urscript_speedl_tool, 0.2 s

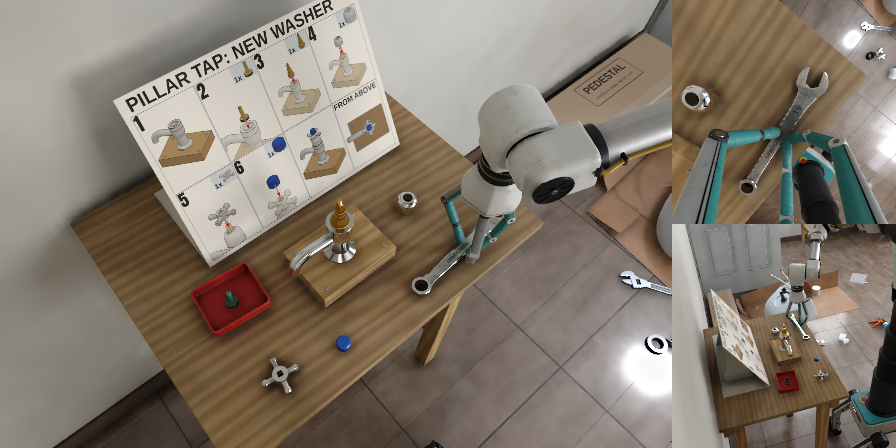R 217 779 449, 0 100 0, 70 0 -71, 9, tips 0 -13 196, 0 9 197, -6 9 196. Base. Camera 1633, 0 85 53, 100 0 0

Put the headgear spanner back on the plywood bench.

speedl(in_tool([-0.001, 0.001, 0.002, 0.00, 0.00, 0.02]), a=5)
rq_move(228)
set_thumb([0.000, -0.118, 0.055])
set_index([0.137, 0.090, 0.099])
set_middle([-0.127, 0.073, 0.087])
set_base([0.000, 0.000, 0.00])
